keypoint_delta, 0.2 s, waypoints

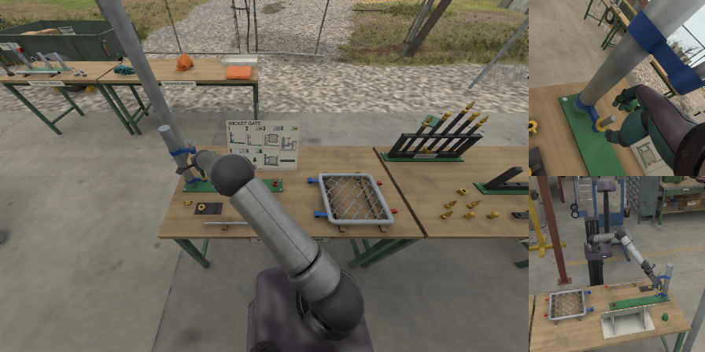R -331 687 610, -7 99 12, -58 -14 80, 48, tips 15 16 124, 24 78 125, 6 78 125, -10 40 66, -21 39 60. Base. Head 0 50. Camera 1611, 0 77 64, 100 0 0

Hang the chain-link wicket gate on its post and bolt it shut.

R500513423522497492489506474t500500500i500501500m500500500r500500500l500500500 B500499500 E500500
